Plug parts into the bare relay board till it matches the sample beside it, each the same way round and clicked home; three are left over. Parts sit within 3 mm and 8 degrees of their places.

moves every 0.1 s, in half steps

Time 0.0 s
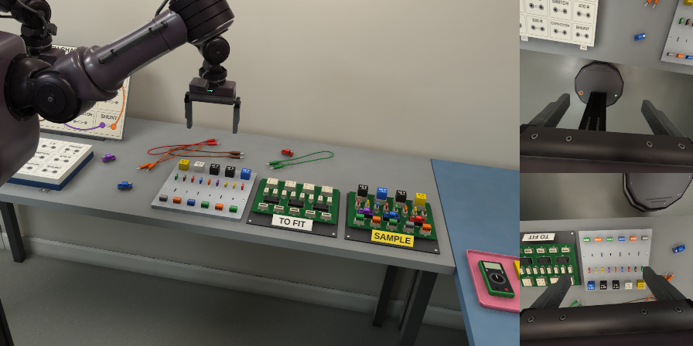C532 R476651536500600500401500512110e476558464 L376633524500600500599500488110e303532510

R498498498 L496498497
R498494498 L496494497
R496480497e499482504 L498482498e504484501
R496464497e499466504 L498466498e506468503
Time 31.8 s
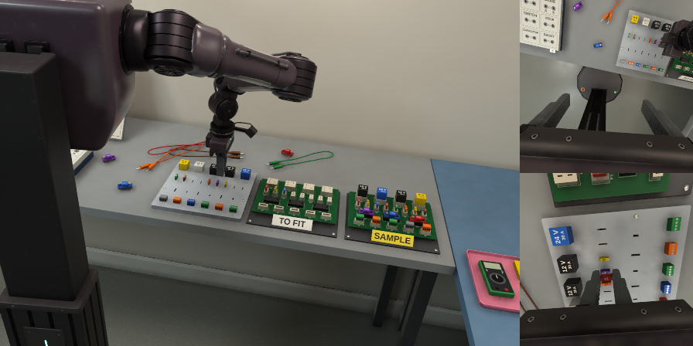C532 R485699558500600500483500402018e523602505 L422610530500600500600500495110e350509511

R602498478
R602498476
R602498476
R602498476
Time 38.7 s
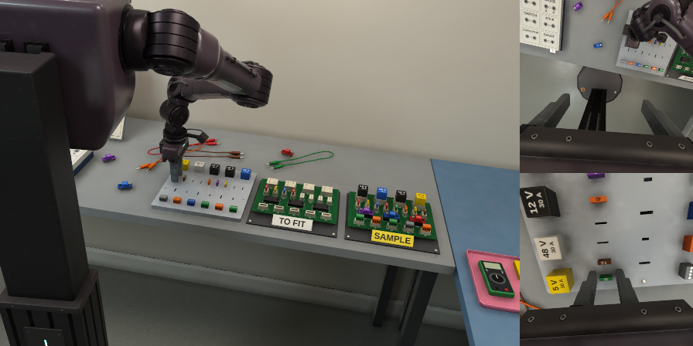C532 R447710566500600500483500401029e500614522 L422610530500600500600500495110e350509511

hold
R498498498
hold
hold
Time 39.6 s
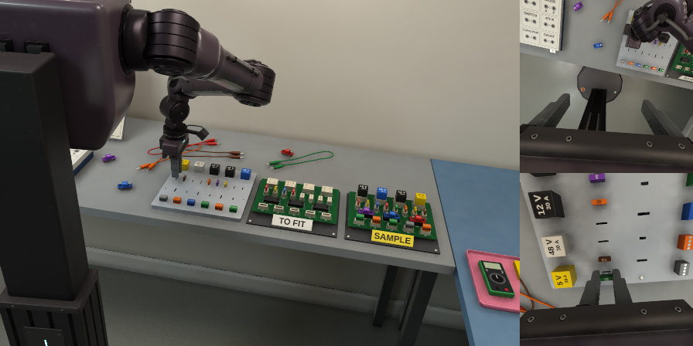C532 R448705566500600500483500401018e501613521 L422610531500600500600500495110e350509511

R545448490e542460493
R572466483e554452483
R591486478e557462466
R600496475
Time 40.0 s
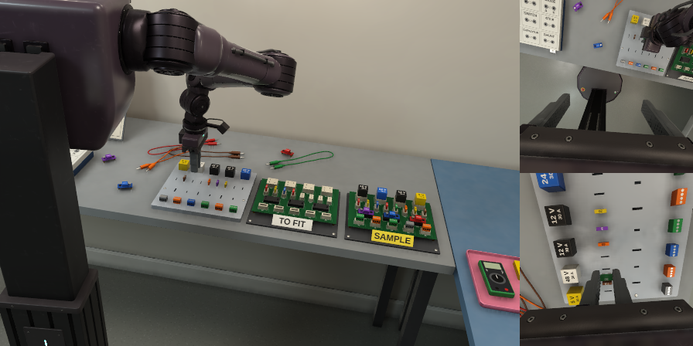C532 R465699562500600500483500402018e513604516 L422610530500600500600500495110e350509511

R600498477
R598498477
R598498477
R598498477
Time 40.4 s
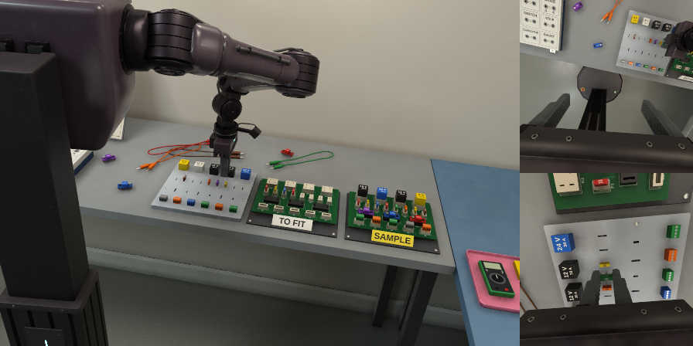C532 R487699558500600500483500401018e524599504 L422610530500600500600500495110e350509511

R600498477
R600498477
R600498475
R600498477
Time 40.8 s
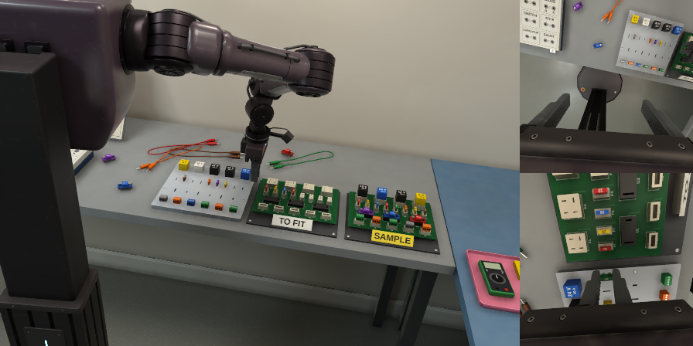C532 R510699553500600500483500401018e531594494 L422610530500600500600500495110e350509511

R600498477
R600498477
R598498477
R589498479
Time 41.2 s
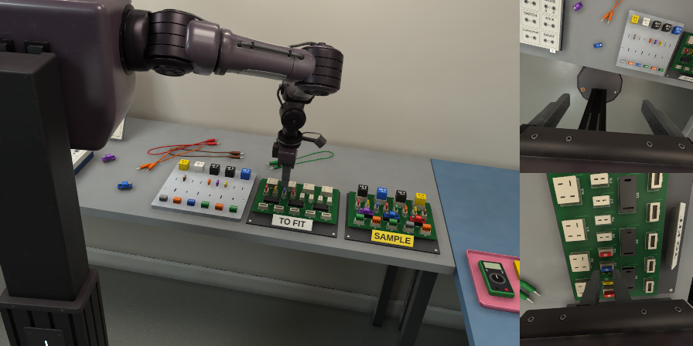C532 R532699549500600500483500401018e533590487 L422610530500600500600500495110e350509511

R579502480
R553510485
R528516493
R507512495
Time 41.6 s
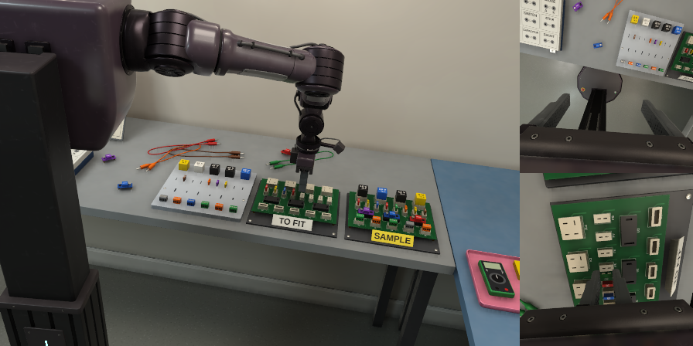C532 R542702547500600500483500401018e534590486 L422610530500600500600500495110e350509511

hold
hold
R498496500
R500498500500502500500
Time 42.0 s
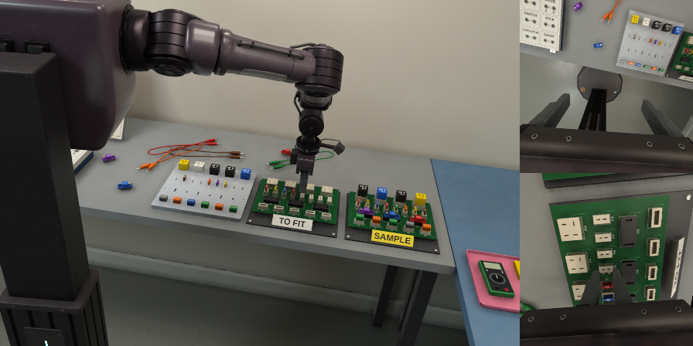C532 R542702547500600500483500402018e534590486 L422610530500600500600500495110e350509511

R500502500
R500506498
R498506498
R498506498
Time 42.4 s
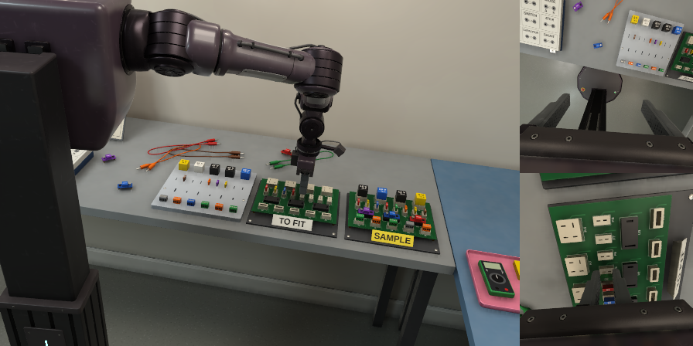C532 R543704547500600500482500402018e533591487 L422610531500600500600500495110e350509511

R498506498
R498506498
R496510497
R496516497
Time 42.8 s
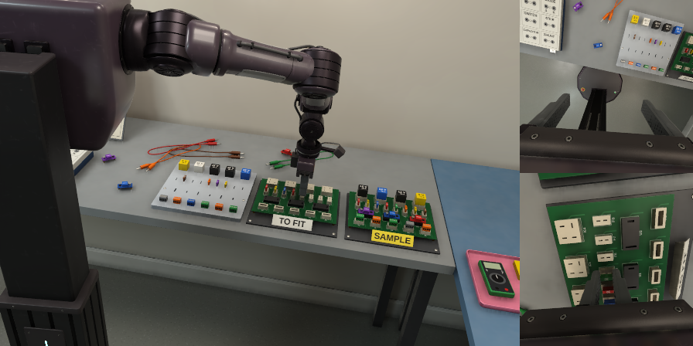C532 R543705547500600500482500402018e533592487 L421610530500600500600500495110e350509511

R496522497
R498524498
R498518498
hold
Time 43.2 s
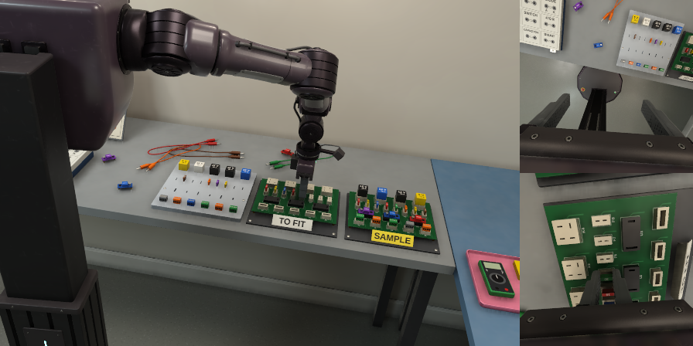C532 R543707547500600500482500402018e532593488 L421610530500600500600500495110e350509511

R498508498
R498498498
R498496498
hold
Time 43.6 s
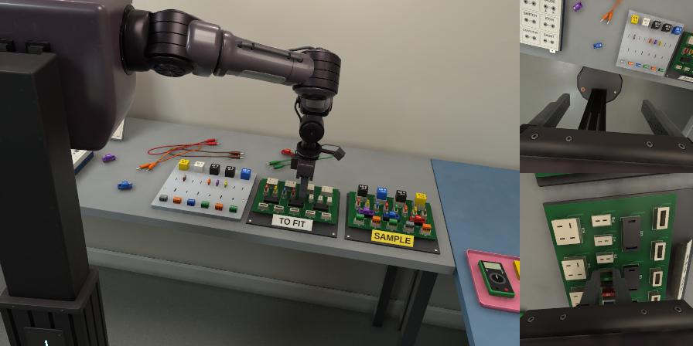C532 R543707547500600500482500402018e533593488 L422610531500600500600500495110e350509511

hold
hold
R498496500500500500511
hold
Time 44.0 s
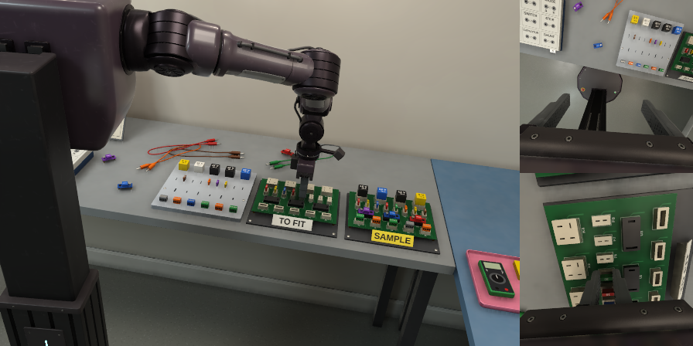C532 R543707547500600500482500402018e533593488 L422610530500600500600500495110e350509511

hold
hold
R496496497
hold
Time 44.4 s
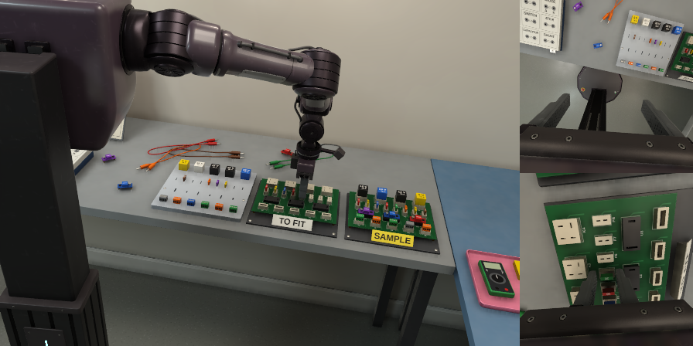C532 R543706547500600500482500402029e533592488 L422610530500600500600500495110e350509511

R496496497
R494484499
R486470501
R456472506
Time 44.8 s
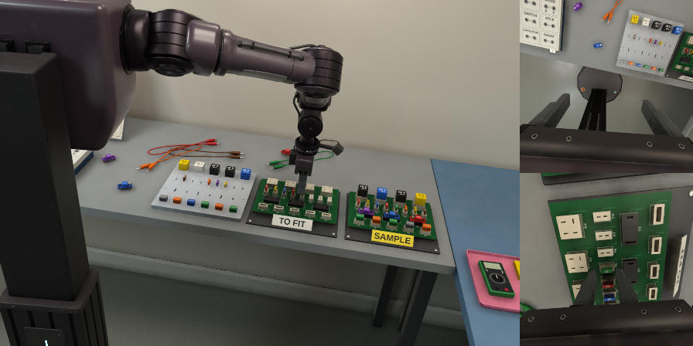C532 R541703548500600500482500402029e533591487 L422610530500600500600500495110e350509511

R425484513
R401492519
R393496521
R391500521e487514536
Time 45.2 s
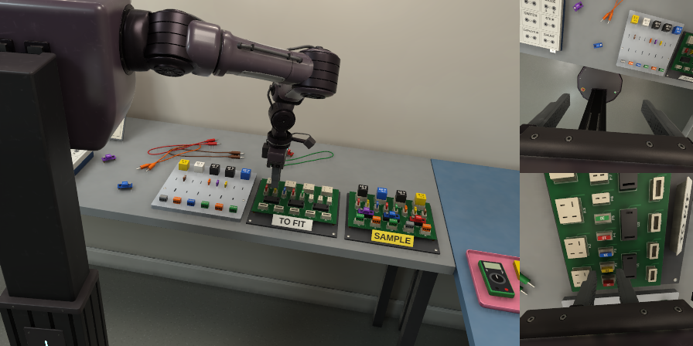C532 R519701552500600500482500402029e532592489 L422610530500600500600500495110e350509511

R393500521e482520543
R392498523e478526545
R391500519
R391500521
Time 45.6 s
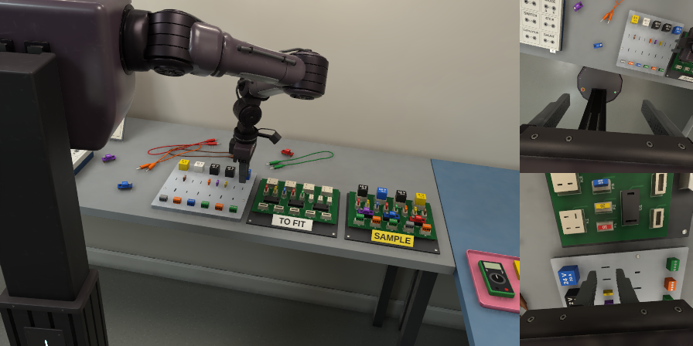C532 R496702557500600500482500402029e528597498 L422610530500600500600500495110e350509511

R393500521
R399502520
R411504519
R439512511
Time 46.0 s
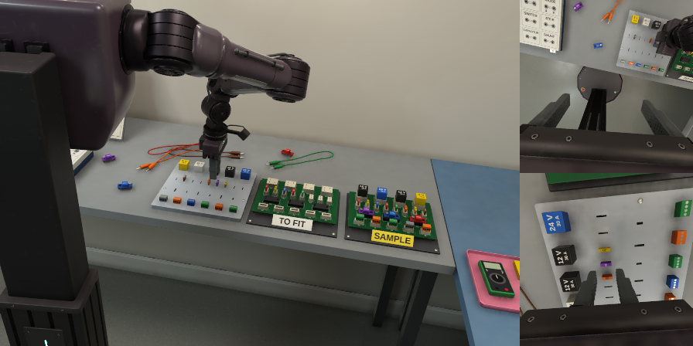C532 R475703561500600500482500402029e520604508 L422610531500600500600500495110e350509511

R467518504
R486514498
hold
hold
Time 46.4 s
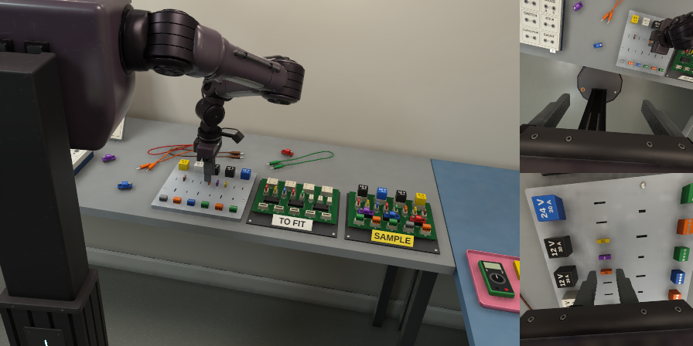C532 R473705561500600500482500402029e517606510 L422610530500600500600500495110e350509511

R498498500
R498500500
R496508499
R496518497
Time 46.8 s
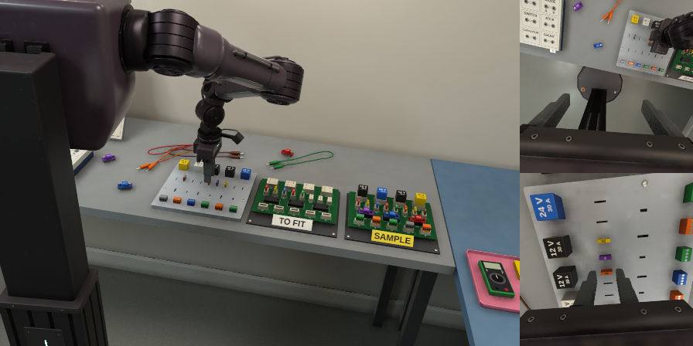C532 R472707561500600500482500402029e517606510 L422610530500600500600500495110e350509511

R498520498
R500516498500500498500
R498508498
hold
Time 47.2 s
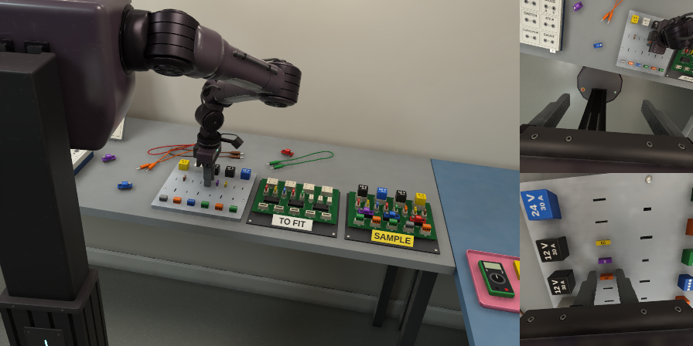C532 R472710561500600500482500402029e516608511 L422610530500600500600500495110e350509511

R498498498
R498498498500500500471
hold
hold
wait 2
